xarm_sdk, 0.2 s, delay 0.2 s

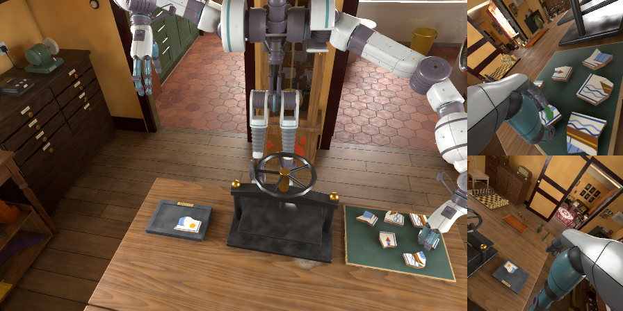R 560 -408 580, 0 0 -100, 100 0 0, 119, tips 21 -14 152, 30 130 154, 6 130 155. L 741 593 32, 2 0 -100, -74 67 -1, 43, tips 22 -26 153, 30 -89 155, 6 -89 155. Base. Camera 1500 13 1098, -73 -13 -67, -12 99 -6
right.set_servo_cartesian([560.2, -408.2, 580.1, -179.9, -0.1, 90.1])
right.set_gripper_position(850)
right.move_thumb(21.3, -13.6, 151.9)
right.move_index(29.9, 129.6, 153.6)
right.move_middle(5.7, 130.2, 154.5)
left.set_servo_cartesian([741.1, 593.5, 32.1, -179.1, 0.5, -132.4])
left.set_gripper_position(304)
left.move_thumb(21.8, -26.3, 153.1)
left.move_index(29.7, -89.4, 154.7)
left.move_middle(5.7, -89.2, 154.7)
base.move(0.0, 0.0, 0.0)

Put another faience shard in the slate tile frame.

right.set_servo_cartesian([560.5, -408.3, 579.9, -179.9, -0.1, 90.1])
right.move_thumb(21.2, -13.5, 151.9)
left.set_servo_cartesian([741.4, 593.5, 40.2, -179.2, 0.5, -132.4])
left.set_gripper_position(181)
left.move_thumb(21.8, -36.6, 151.1)
left.move_index(29.7, -82.0, 153.7)
left.move_middle(5.7, -86.1, 153.7)
base.move(0.1, 0.1, 0.0)
